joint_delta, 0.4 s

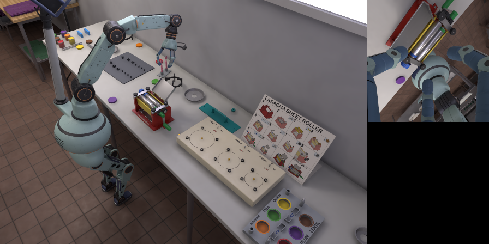R joints 20 25 63 -18 105 149, 412 -235 318, -46 -20 -86, -87 -11 49, 62, tips 0 -40 147, 33 19 147, -33 19 147. Torso joints 261. Base. Camera -559 -1347 1250, 51 51 -69, 71 -71 0

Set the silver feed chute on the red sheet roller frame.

R517477475491542467504t500498500i502501500m498501500 B500500500
